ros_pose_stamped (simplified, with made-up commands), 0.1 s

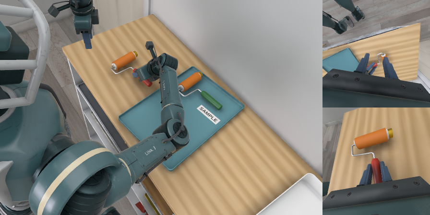R 561 100 37, 2 67 -74, 99 -12 -7, 24. L 422 200 236, 2 0 -100, 70 72 1, 40. Base. Camera -28 -450 908, 48 34 -81, 64 -76 6
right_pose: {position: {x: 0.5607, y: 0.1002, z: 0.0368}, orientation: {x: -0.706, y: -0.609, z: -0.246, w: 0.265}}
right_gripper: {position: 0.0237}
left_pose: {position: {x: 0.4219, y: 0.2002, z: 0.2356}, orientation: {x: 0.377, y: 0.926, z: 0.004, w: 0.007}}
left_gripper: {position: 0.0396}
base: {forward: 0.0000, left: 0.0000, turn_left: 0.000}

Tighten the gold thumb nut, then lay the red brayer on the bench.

right_pose: {position: {x: 0.5607, y: 0.1001, z: 0.0318}, orientation: {x: -0.705, y: -0.608, z: -0.249, w: 0.268}}
right_gripper: {position: 0.0012}
left_pose: {position: {x: 0.4216, y: 0.2000, z: 0.2358}, orientation: {x: 0.377, y: 0.926, z: 0.004, w: 0.007}}
base: {forward: -0.0001, left: 0.0001, turn_left: 0.000}
